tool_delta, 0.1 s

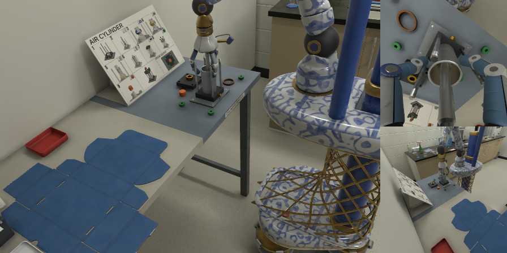R 8 640 1168, 1 100 -1, -54 0 -84, 62, tips 0 -39 146, 35 20 147, -33 20 146. Base. Camera 1580, -6 61 79, 100 10 0

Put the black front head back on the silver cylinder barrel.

R500500483500500500501t500500500i500500500m499500500 B500500500
